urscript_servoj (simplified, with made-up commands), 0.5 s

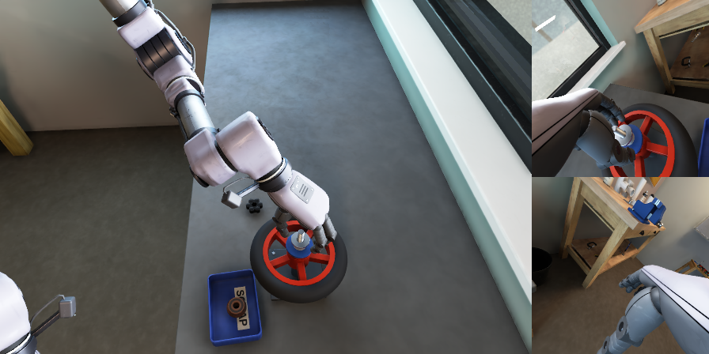R joints 52 -21 8 138 31 -137, 619 68 81, 0 0 -100, 100 0 0, 96, tips 15 -12 123, 26 105 124, 5 106 125, -16 106 122, -40 102 103. L joints 7 25 84 -3 -65 48, 502 511 157, 1 1 -100, -71 -71 -1, 46, tips 15 -16 125, 23 -77 126, 5 -77 126, -11 -41 63, -27 -38 56. Torso joints 644. Base. Camera 789 349 735, -60 20 -77, 34 94 -1
right: servoj([0.9014, -0.3595, 0.1458, 2.4133, 0.5371, -2.3934])
right: rq_move(0)
right: set_thumb([0.015, -0.012, 0.123])
right: set_index([0.026, 0.105, 0.124])
right: set_middle([0.005, 0.106, 0.125])
right: set_ring([-0.016, 0.106, 0.122])
right: set_little([-0.040, 0.102, 0.103])
left: servoj([0.1235, 0.4288, 1.4733, -0.0453, -1.1297, 0.8437])
left: rq_move(132)
left: set_thumb([0.015, -0.016, 0.125])
left: set_index([0.023, -0.077, 0.126])
left: set_middle([0.005, -0.077, 0.126])
left: set_ring([-0.011, -0.041, 0.063])
left: set_little([-0.027, -0.038, 0.056])
set_torso([0.644])
set_base([0.000, 0.000, 0.0000])

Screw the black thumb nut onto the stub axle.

right: servoj([0.9006, -0.3598, 0.1472, 2.4137, 0.5376, -2.3939])
left: servoj([0.1152, 0.4478, 1.5068, -0.0269, -1.1557, 0.8449])
left: rq_move(117)
left: set_thumb([0.015, -0.013, 0.125])
left: set_index([0.024, -0.080, 0.126])
left: set_middle([0.005, -0.080, 0.125])
left: set_ring([-0.011, -0.040, 0.065])
left: set_little([-0.027, -0.038, 0.059])
set_base([0.000, 0.000, 0.0002])
